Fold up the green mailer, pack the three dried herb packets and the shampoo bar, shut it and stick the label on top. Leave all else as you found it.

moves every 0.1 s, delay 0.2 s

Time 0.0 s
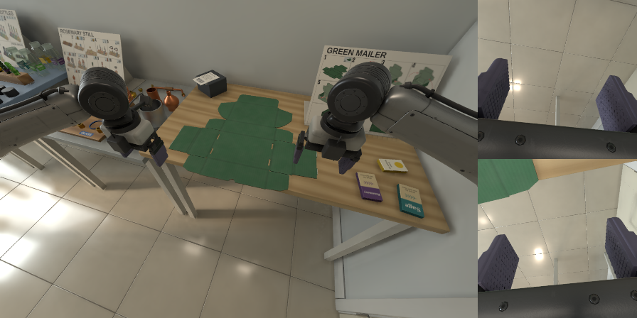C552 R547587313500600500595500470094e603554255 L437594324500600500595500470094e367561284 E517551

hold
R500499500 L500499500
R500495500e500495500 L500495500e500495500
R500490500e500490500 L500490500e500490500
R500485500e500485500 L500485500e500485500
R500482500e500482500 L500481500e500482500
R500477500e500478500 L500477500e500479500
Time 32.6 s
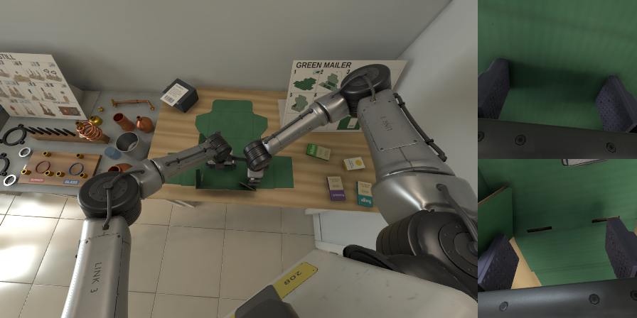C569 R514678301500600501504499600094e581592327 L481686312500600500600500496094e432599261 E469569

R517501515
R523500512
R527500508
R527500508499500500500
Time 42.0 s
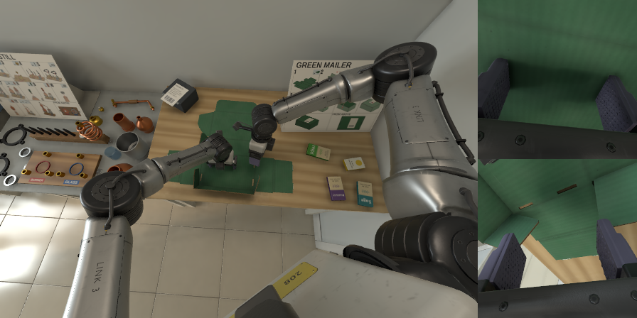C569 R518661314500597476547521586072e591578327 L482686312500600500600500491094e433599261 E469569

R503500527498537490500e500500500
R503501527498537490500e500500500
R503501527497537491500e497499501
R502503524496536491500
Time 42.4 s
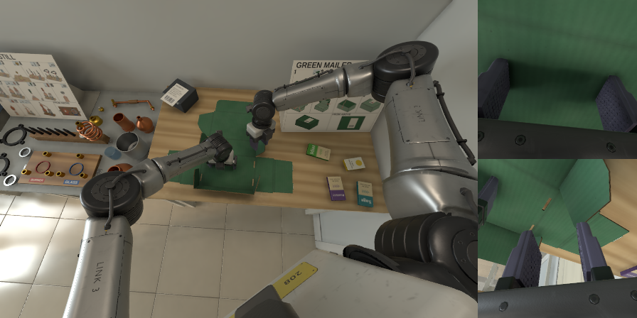C569 R520661327500596472590512541032e591578327 L482686312500600500600500491094e433599261 E469569

R501515516492529492500
R500530505487520494500
R499535495490510497500
R499531490
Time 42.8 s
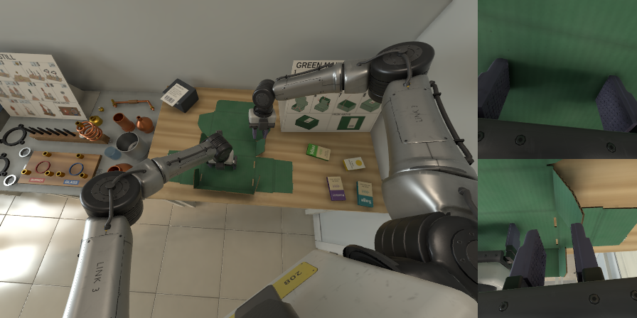C569 R520665336497593463600502495030e587583328 L482686312500600500600500491094e433599261 E469569

R499518492
R500507497
hold
hold
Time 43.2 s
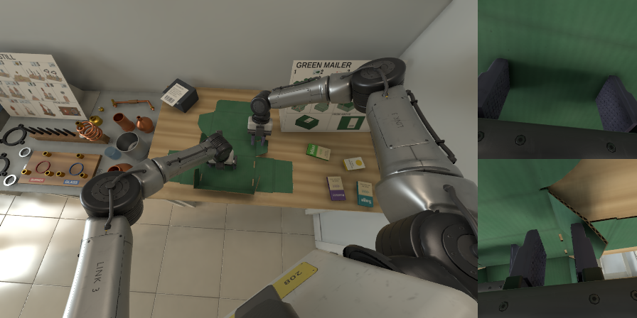C569 R520676333496590458599499489030e584588327 L482686312500600500600500491094e433599261 E469569

hold
R502491498504500500510
R506483498508500500500e512481501
R512481497510500499500
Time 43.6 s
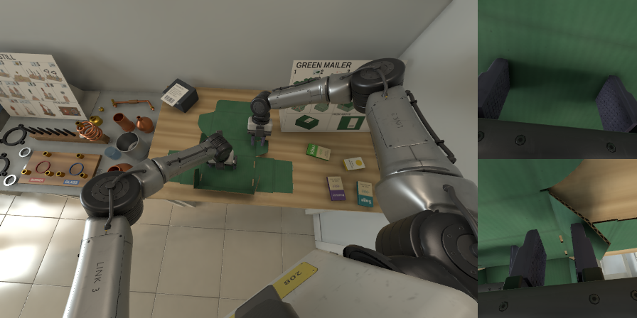C569 R520676333496591458599500489030e585588327 L482686312500600500600500491094e433599261 E469569

R517484495511500498500
R519492494511500499500
R518501495509500499500
R512513497505500499500
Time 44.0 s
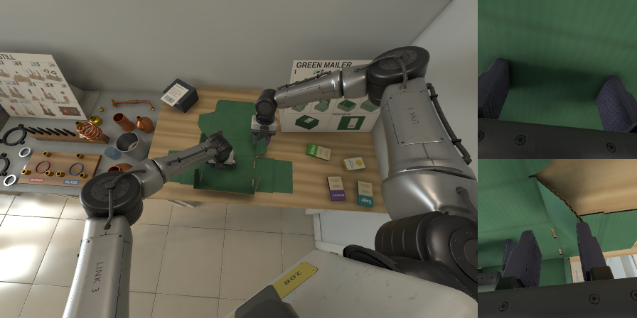C569 R525668332497596473599500489040e594579326 L482686312500600500600500491094e432599261 E469569

R504520499
R494519500
R485513501500500501500
R475505502500500503500
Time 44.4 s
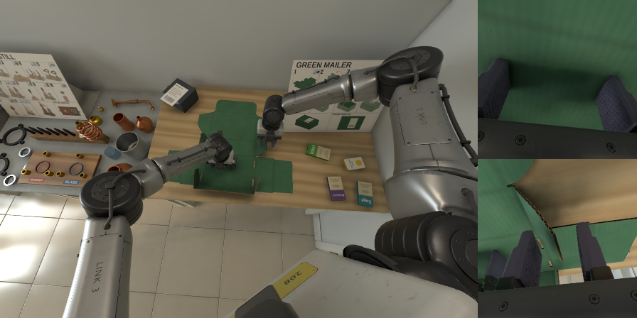C569 R529673331498598479599499489040e595581326 L482686312500600500600500491094e432599261 E469569

R469500502501500506500
R468495503502500512500
R472493502502500517500e502501499
R476494502502500520500
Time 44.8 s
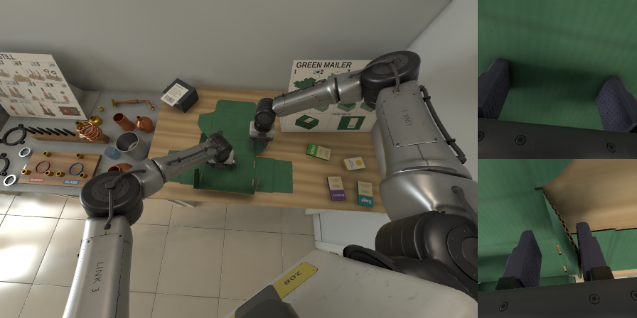C569 R519676332494598480599504489040e588584327 L482686312500600500600500491094e433599261 E469569

R478496502503501521500
R480501502504501520500
R483505501503500518500
R486508501502500513500
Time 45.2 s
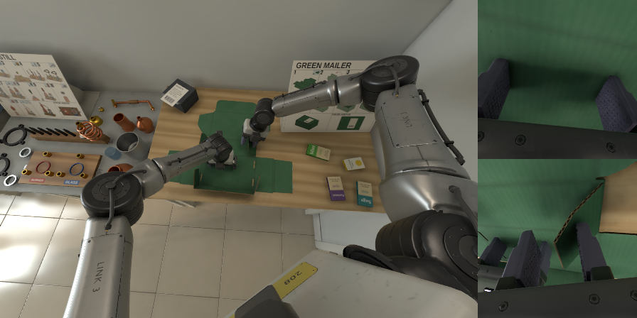C569 R507674333465592484593534489040e591588326 L482686312500600500600500491094e433599261 E469569

R490510501502501508500
R493508500
R498505499499500500500
R505497499496498495500
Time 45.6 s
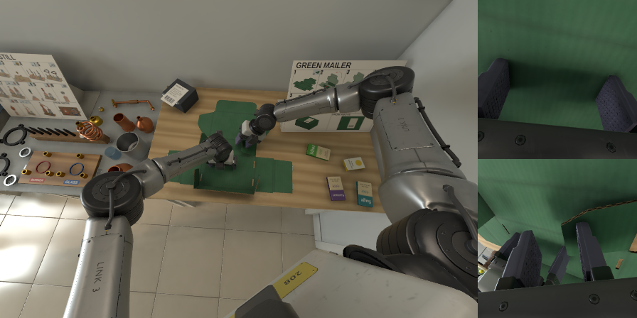C569 R502677334450586488586549490040e591592325 L482686312500600500600500491094e433599261 E469569

R512491498493497489500
R520489498490497482500
R527492497487497477500
R533499500486497474500e484488507
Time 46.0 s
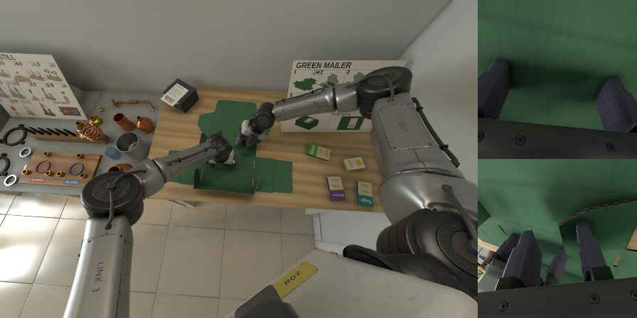C569 R504676333457588482590542490040e591591325 L482686312500600500600500491094e433599261 E469569

R535505502487498473500e481494506
R526506502490499482500e487500503
R514505498493499493500
R506503498
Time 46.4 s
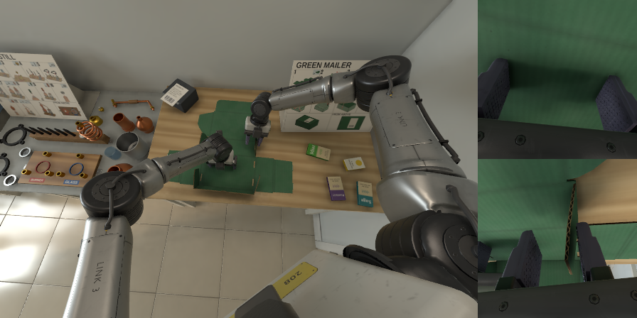C569 R517675333493592462599503489040e584587328 L482686312500600500600500491094e433599261 E469569

R502501499
hold
hold
R500501499500500500497
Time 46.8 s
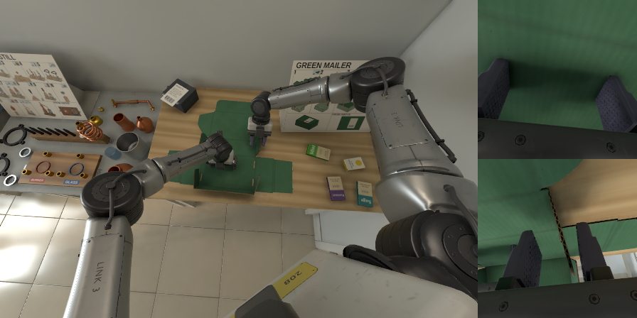C569 R520676333495591458599500489040e584588328 L482686312500600500600500491094e433599261 E469569

hold
hold
hold
hold
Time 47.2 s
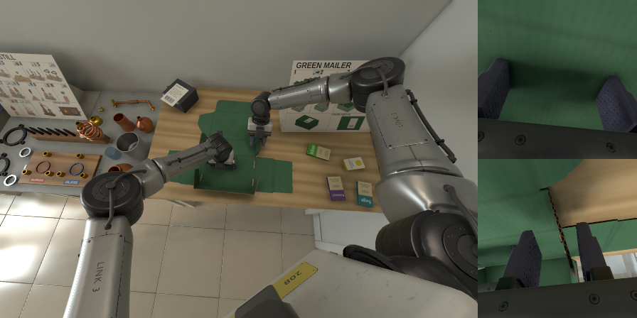C569 R520676333495591458599500489040e584588328 L482686312500600500600500491094e433599261 E469569

R501500500500500500497
hold
R501500500500500500497
hold
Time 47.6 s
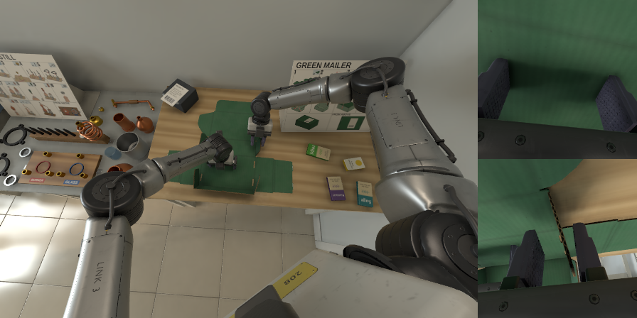C569 R520676333495591458599500489034e584588328 L482686312500600500600500491094e433599261 E469569

R500500499500500500497
hold
R500500499500500500497
hold
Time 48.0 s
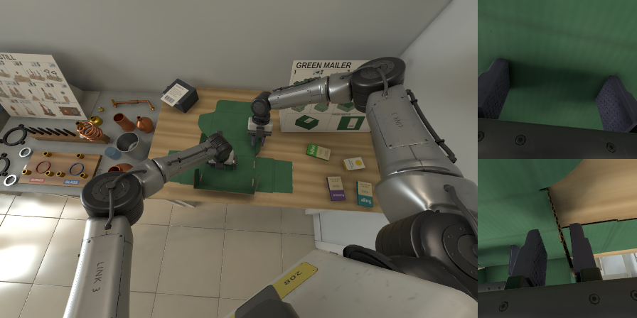C569 R520676333495591458599500489028e584588328 L482686312500600500600500491094e433599261 E469569

R501500500500500500497
hold
R500500500500500500497
hold
